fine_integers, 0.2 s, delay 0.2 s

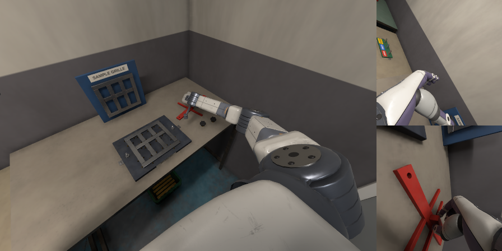R 702 -519 30, 18 -64 -74, 96 27 0, 3, tips 16 33 124, 17 58 126, 7 43 72, -10 40 64, -21 39 58. L 572 183 463, 85 -51 -10, -48 -85 20, 96, tips 15 12 123, 21 -106 124, 4 -106 125, -13 -107 122, -28 -104 102. Base. Head -37 48. Camera 113 -47 645, 54 -40 -74, -60 -80 0
70250,-51943,2971,15123,19890,-5771,270,1572,3287,12421,1728,5778,12585,667,4338,7214,-977,4016,6427,-2137,3927,5808,57241,18253,46251,20016,-3410,17073,9600,1503,1197,12309,2111,-10565,12424,397,-10619,12530,-1256,-10690,12154,-2814,-10438,10222,0,0,0,-6410,8360

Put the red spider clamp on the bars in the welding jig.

70224,-51919,4112,15121,19899,-5773,0,1972,6687,10821,2328,2278,10685,670,4341,6776,-973,4006,6035,-1991,3895,5420,57226,18262,46255,20015,-3410,17074,9600,1502,1195,12310,2112,-10562,12425,397,-10616,12531,-1257,-10692,12153,-2814,-10436,10223,15,-1,5,-6391,8360
